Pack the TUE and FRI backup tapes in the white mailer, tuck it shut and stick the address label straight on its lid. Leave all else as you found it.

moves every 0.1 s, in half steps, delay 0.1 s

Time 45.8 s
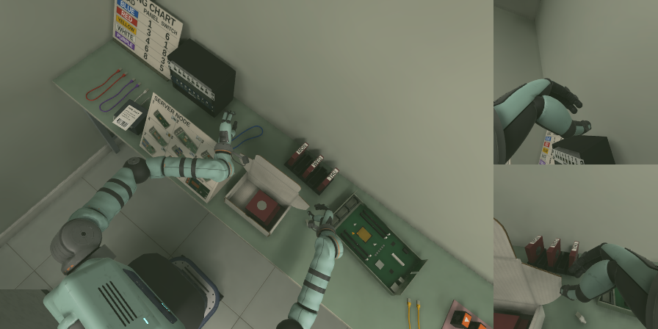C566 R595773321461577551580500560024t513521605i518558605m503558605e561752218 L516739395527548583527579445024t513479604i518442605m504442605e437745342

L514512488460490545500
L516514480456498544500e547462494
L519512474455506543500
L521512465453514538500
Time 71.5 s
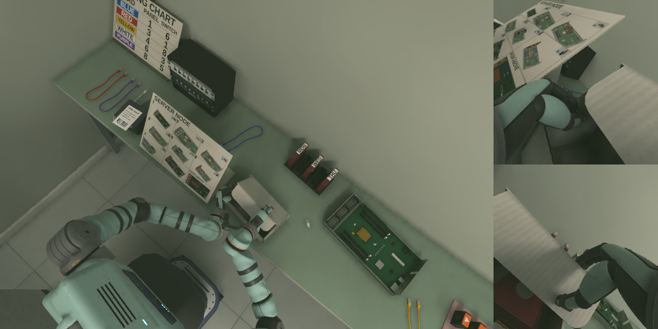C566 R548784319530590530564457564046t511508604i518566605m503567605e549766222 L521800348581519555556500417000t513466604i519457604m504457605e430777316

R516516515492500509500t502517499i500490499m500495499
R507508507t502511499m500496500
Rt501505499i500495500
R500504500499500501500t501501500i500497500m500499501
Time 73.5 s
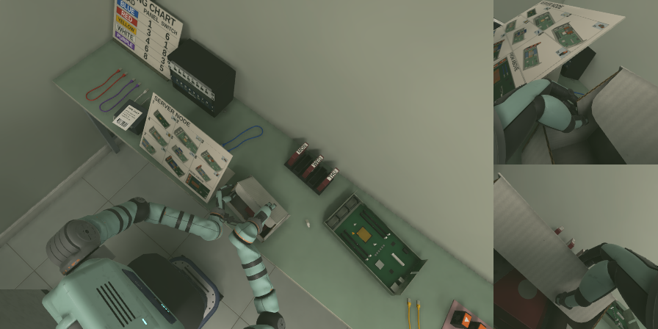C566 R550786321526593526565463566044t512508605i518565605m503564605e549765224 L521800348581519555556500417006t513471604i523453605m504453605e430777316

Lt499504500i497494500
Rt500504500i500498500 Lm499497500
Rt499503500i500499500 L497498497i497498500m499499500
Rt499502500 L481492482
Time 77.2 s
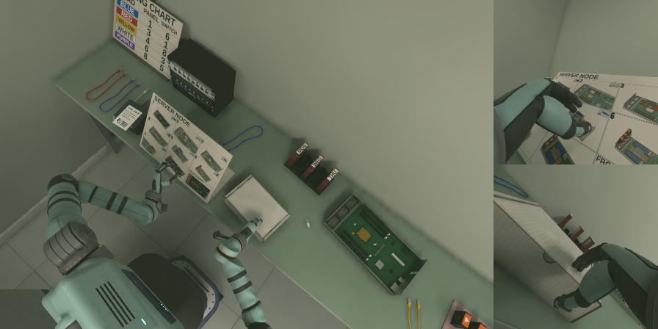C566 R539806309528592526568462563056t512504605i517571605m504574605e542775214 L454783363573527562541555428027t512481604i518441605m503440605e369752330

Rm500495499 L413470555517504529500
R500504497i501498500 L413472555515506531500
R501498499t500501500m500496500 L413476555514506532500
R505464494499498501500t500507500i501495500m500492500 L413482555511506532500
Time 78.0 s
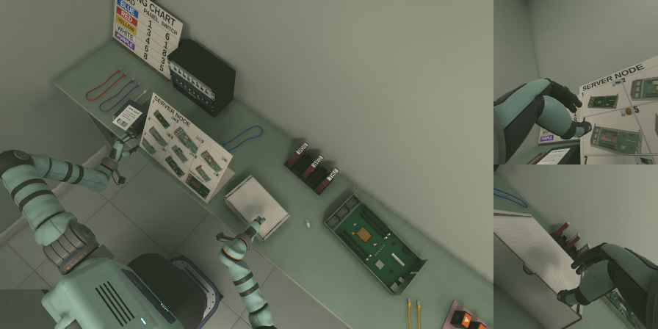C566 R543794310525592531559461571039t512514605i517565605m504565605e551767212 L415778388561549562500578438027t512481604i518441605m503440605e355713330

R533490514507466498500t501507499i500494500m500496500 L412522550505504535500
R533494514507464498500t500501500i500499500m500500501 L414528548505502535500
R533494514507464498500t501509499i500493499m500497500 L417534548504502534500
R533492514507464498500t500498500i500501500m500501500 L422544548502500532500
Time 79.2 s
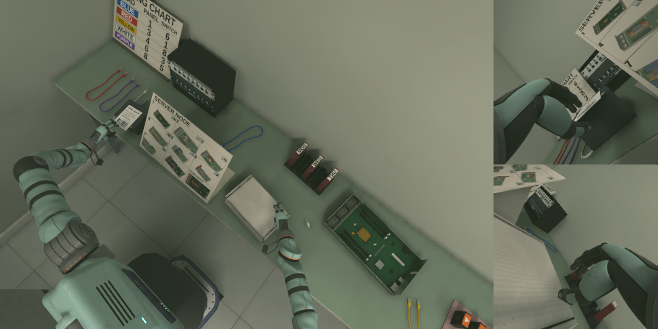C566 R564791322495585552491447585036t513515604i517563605m504564605e569738213 L387803412538568562465573441027t512481604i518441605m503440605e360730333

hold
R499496499500500500500
hold
R500498497
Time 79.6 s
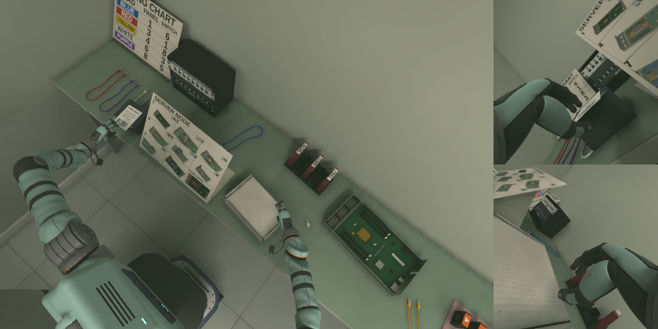C566 R565791323493585552488447584036t513515604i517563605m504564605e569737214 L387803413538568562465573441027t512481604i518441605m503440605e360730333

hold
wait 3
R501496496 L500494497
hold
hold
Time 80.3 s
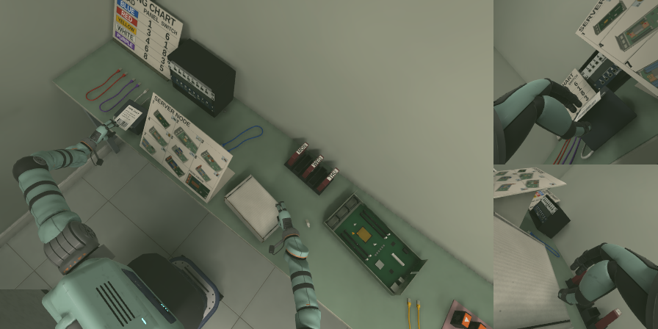C566 R565791323493585552488447584036t513515604i517563605m504564605e569737214 L387803413538568562465573441027t512481604i518441605m503440605e360730333

hold
L507498510
L516500524
L519500529
L519500526
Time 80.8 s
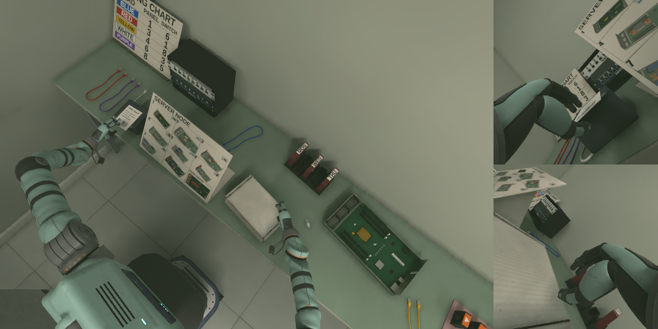C566 R565791323493585552488447584036t513515604i517563605m504564605e569737214 L389803415538568562465573441027t512481604i518441605m503440605e361732333

L512498514
L503496503
hold
Lt500497500i500501500m500502500
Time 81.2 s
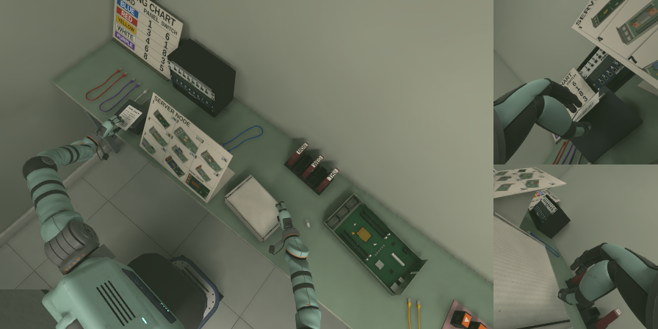C566 R565791323493585552488447584036t513515604i517563605m504564605e569737214 L391804419538568562465573441027t512481604i518441605m503440605e364734335

Lt500494500i500503500m500504500
Lm500504500
Lt500495500i500503500m500504500
Lt500496500i500503500m500504500
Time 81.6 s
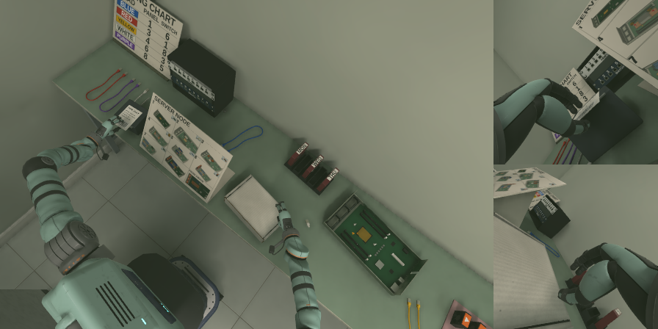C566 R565791323493585552488447584036t513515604i517563605m504564605e569737214 L391804419538568562465573441019t512476604i518443605m503444605e364734335

Lt500496500i500503500m500504500
Lt500496500i500503500m500504500
Lt500496500i500503500m500505500
Lt500496500i500503500m500505500
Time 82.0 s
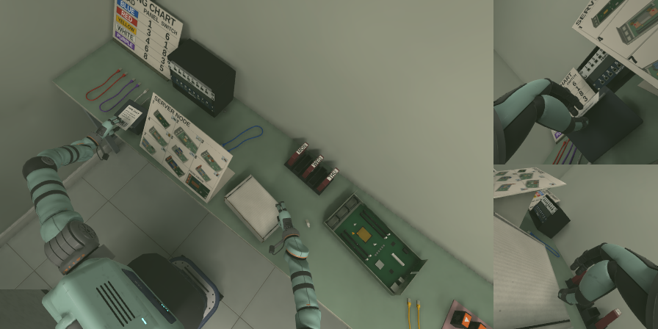C566 R565791323493585552488447584036t513515604i517563605m504564605e569737214 L391804419538568562465573441011t513471604i518447605m503449605e364734335

Lt500496500i500504500m500505500
Lt500496500m500501500
L500496497500502500500t500499500i500504501m500500499
Li500504500m500500499
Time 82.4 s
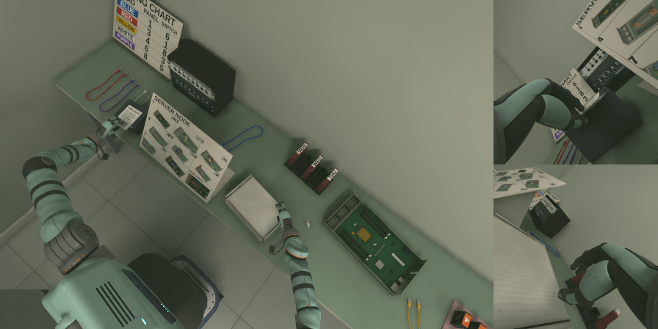C566 R565791323493585552488447584036t513515604i517563605m504564605e569737214 L391804419538568563465573442006t512469605i518451605m503451606e364734335

hold
Lt501492497i500503498m500503499
Lt501484494i500506497m500505498
Lt502481493i499509496m500506498
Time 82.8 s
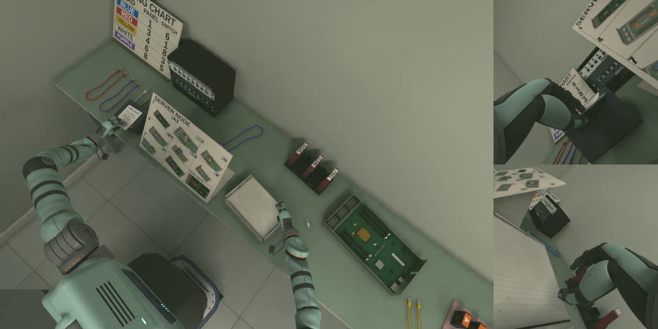C566 R565791323493585552488447584036t513515604i517563605m504564605e569737214 L391804419538568562464573442003t513468604i518452605m503451605e364734335

Lt502485494
Lt502488496i499510496m501508497
Lt502489496
L500502497500500500500
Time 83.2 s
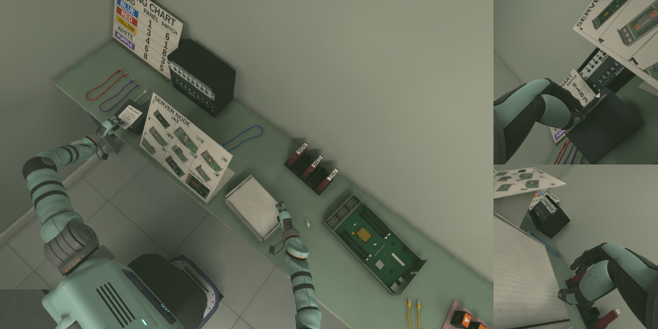C566 R565791323493585552488447584036t513515604i517563605m504564605e569737214 L391803419538568563464573442000t513463603i517452605m504451605e364734335

hold
hold
Rt500503500i500497500m500497500 L501488499
Rt500505500i500495500m500495500 L501474499
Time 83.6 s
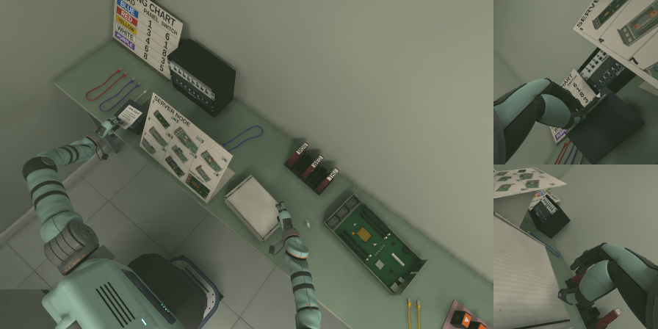C566 R565791323493585552488447584036t513515604i517563605m504564605e569737214 L391803419538568563465574442000t513463603i518452605m504451605e364735335

Rt500505500m500495500 L500466497
Rt500504500i500495500m500495500 L500460494
Rt500504500i500495500m500495500 L498438490
R498500496t500504500i500495500m500495500 L497416486
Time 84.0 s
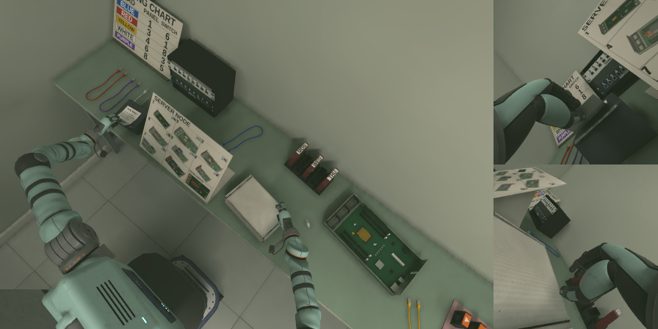C566 R565791323493585552488447584023t513521604i517557605m504557605e569737214 L391794419538568563464573442000t513462603i517454604m504454605e360725334

R498514496t500504500i500495500m500495500 L498404479501502501500
R499528499t500504500i500495500m500495500 L502400472504508501500
R499520499t500504500i500495500m500495500 L511410453508516500500
R500506497t500504500i500495500m500495500 L523424434513524501500
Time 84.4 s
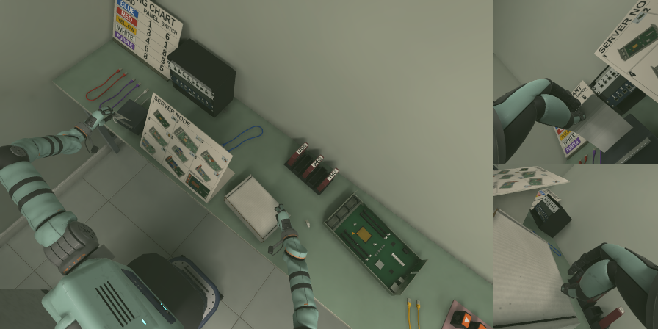C566 R564796323492585552488447584013t513525604i517551605m504551605e568741214 L392774413541567563461575446000t513462603i517454604m504454605e356705330

Rt500504500i500495500m500495500 L534438422517528502500
Rt500504500i500495500m500495500 L540448417518532501500
Rt500505500i500494500m500495500 L547458415517530499500
Rt500505500m500495500 L555466418513526498500
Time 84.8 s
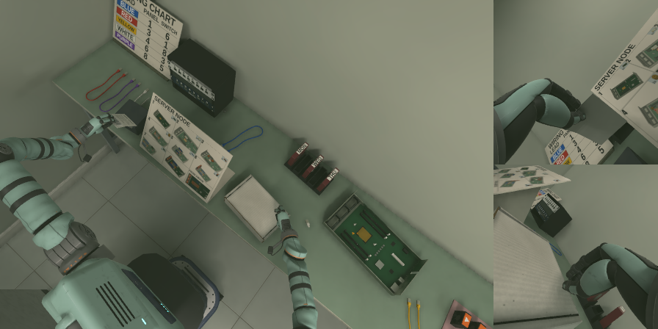C566 R564796323493585552488447584002t513530605i517545606m504545606e568741214 L401762395552560561450579465000t513462603i517454604m504454605e356693326

Rt499505500 L564476420510520495500
Rt499505500 L570486423507514493500
Rt500504499i500496499m500498499 L575494425504508490500
Rt501510496i499492497m500497498 L578502428500504489500
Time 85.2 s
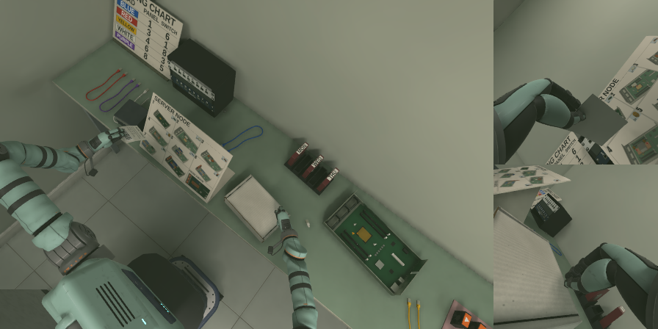C566 R564796323493585552488447584000t512534605i518543606m504542606e568741214 L414759381560555559450583474000t513462603i517454604m504454605e357689325

Ri499493497 L581506431498500487500t501490496i500509496m500506496
Rt501504499i500497499m500499500 L584510434497498486500
Ri500497499 L584512434497498486500
L583510435495498487500
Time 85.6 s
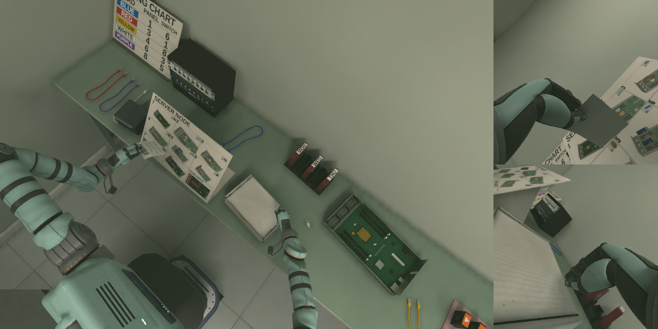C566 R564796323493585552488447584000t512535604i518543606m503541605e568741214 L432761366564550558458586472000t513462603i518454604m504454604e356696327

L583510435495498487500e509586525
Rt500502499i500497499 L583510435495498487500e518596528
Ri500498499m500500499 L584512434495498487500e528608526
L584510434497498486500
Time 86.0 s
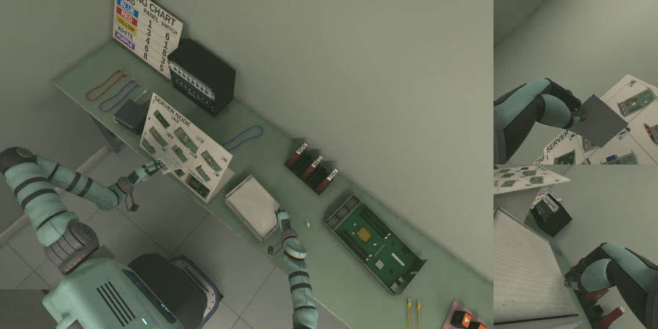C566 R564796323493585552488447584000t512534605i518542606m503541605e568741214 L453765351567545559469589467000t513463603i519454604m504454604e360721334

Rt501504499i500497499 L581510434497496486500
Rm500499500 L580512435495496487500
Rt501504499 L581512434495498487500
L583512435495498487500
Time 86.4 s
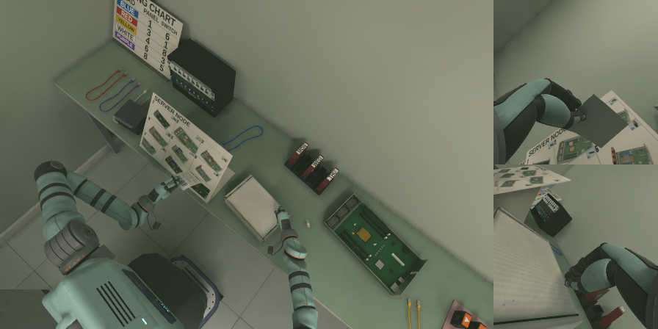C566 R564796323493585552488447584000t512535604i518542606m503541605e568741214 L471767337570540560479591464000t513463603i519454604m504454604e371750333

L583512438497498489500
L584510439495498490500e589594463
L587512448e597574467
L593512459496500499500e598556471
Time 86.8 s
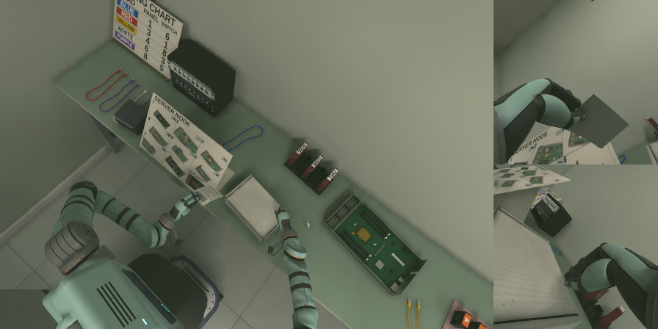C566 R565796323493585552488447584000t512535604i518542606m503541605e568741214 L490770324571537560487591460000t513463603i519454604m504454604e391772325

L600510473496500504500e601536480
L601510485498502511500
L600510501498504517500
L599508514496506521500
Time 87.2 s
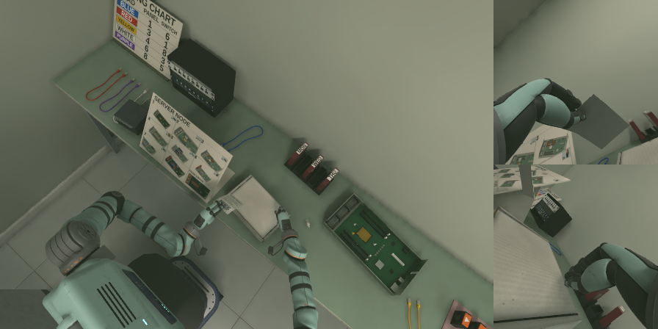C566 R565796323493585552488447584000t512535604i518542606m503541605e568741214 L510773321569541559482589459000t513463603i519454604m504454604e408777321

L600508522498506526500
L600508528498506528500
L599506529495506528500
L591504528497506527500e581452516
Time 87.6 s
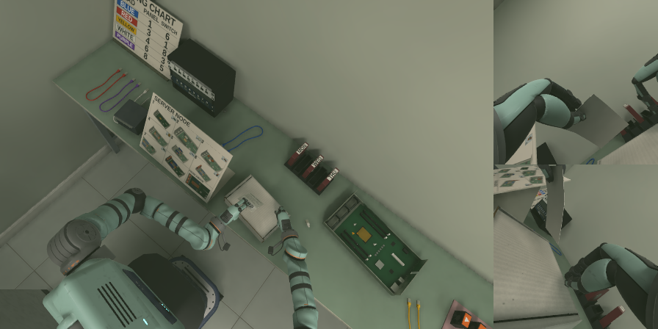C566 R565796323493585552488447584000t512535604i518542606m503541605e568741214 L535776326561557555462582458000t513463603i519454604m504454604e432771324

L554502518499504516500e551466512
L516498509e516486507
L497496506499500501500
hold
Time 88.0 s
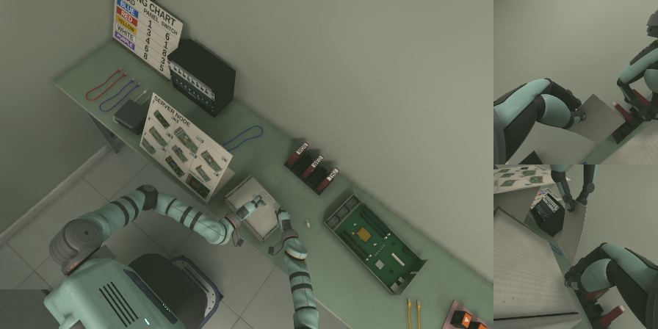C566 R565796322493585552488447584000t512535604i518542606m503541605e568741214 L543777328557561554455579458000t513463603i519454604m504454604e439766325

L494498503
hold
hold
L496498502
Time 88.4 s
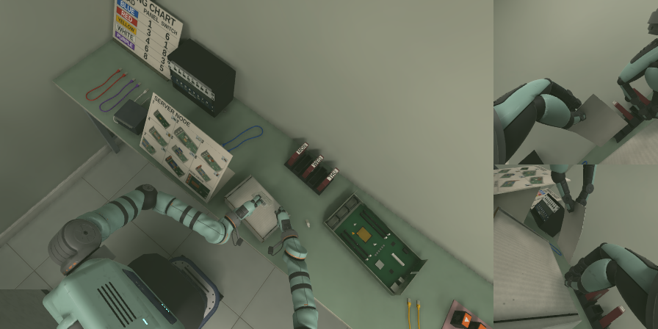C566 R565796323493585552488447584000t512535604i518542606m503541605e568741214 L543777328557562554455579458000t513463603i519454604m504454604e439766326

R496496502 L494500503
R496496502
hold
Lt500491496
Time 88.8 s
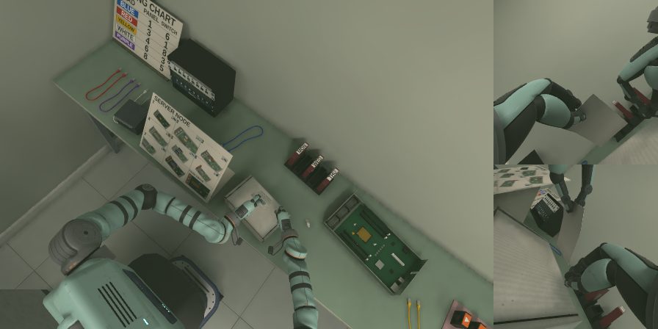C566 R565796323493585552488447584000t512535604i518542606m503541605e568741214 L542777329557562554455579458000t513463603i519454604m504454604e438766326

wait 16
Rt500503499
hold
hold
hold
hold
Rt501504499
hold
hold
Ri499497499
hold
Rt501503499
Rt500502499i500497499
hold
hold
Rt501504499
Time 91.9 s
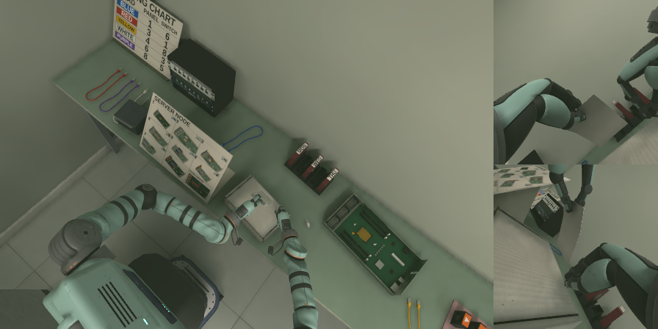C566 R565796323493585552488447584000t512534604i518542605m503541605e568741214 L542777329557562554455579458000t513463603i518455604m504455604e438766326

hold
hold
hold
Rt501503499
hold
hold
hold
Lt501491497i498509496m500506497
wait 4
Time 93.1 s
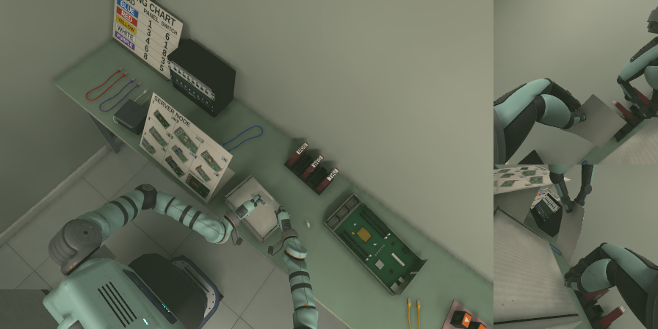C566 R565796323493585552488447584000t512534604i518542605m503541605e568741214 L542777329557562554455579458000t513463604i517455604m503455604e438766326

hold
hold
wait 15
L499512501500504500500t500490496
L499528501499506499500
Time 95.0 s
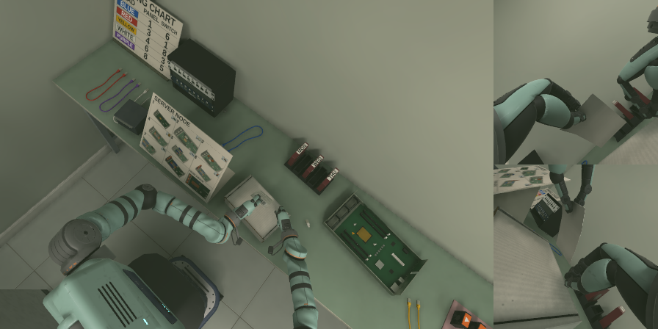C566 R565796323493585552488447584000t512534604i518542605m503541605e568741214 L543778329558562553454579458000t513463604i516455604m503455603e438766326

L497534503499508499500
L496534502499508499500
L491532497
L487530491500502500500
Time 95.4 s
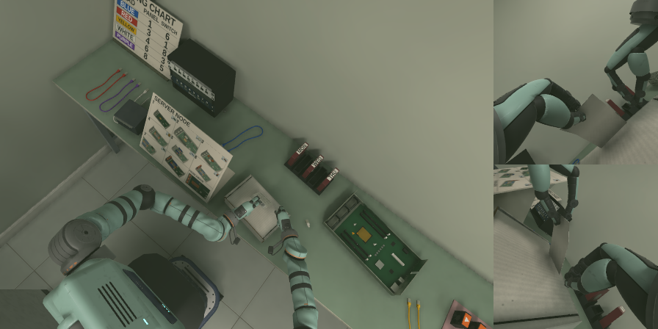C566 R565796323493585552488447584000t512534604i518542605m503541605e568741214 L542786329561562550453579460000t512463604i516455604m503455604e435768325

L483528486
R496496502 L481526485
R482498519 L482528484
R469500536500498500500 L485530486
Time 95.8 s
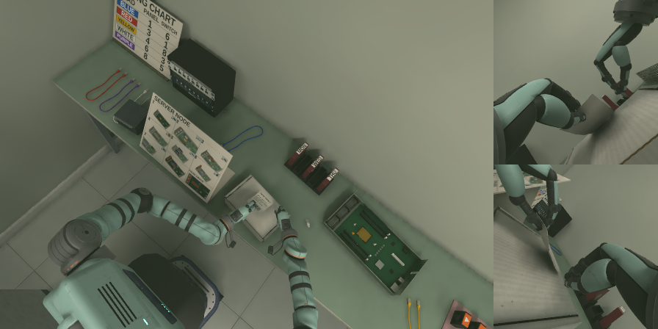C566 R564796324493585552488447584000t512534604i518542605m503541605e568741215 L539792326561562550453579460000t512463604i516455604m503455604e433770324

R463500545 L487532491
R463500545 L487530493
R465502541 L491516495
R467506535
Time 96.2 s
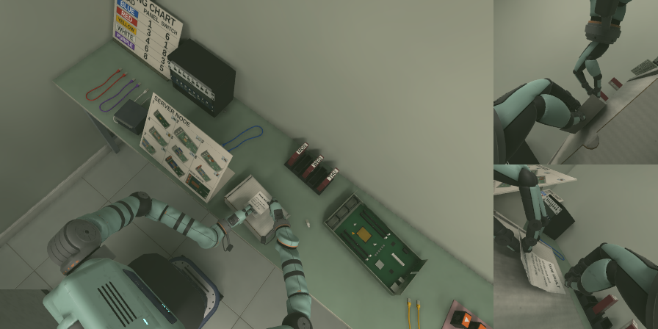C566 R556797334492585552488447584000t512534604i518542605m503541605e563743225 L537799324561562550453579460000t512463604i516455604m503455604e432774320

R479514522 L499498499
R489520509
R494522503
R497522500
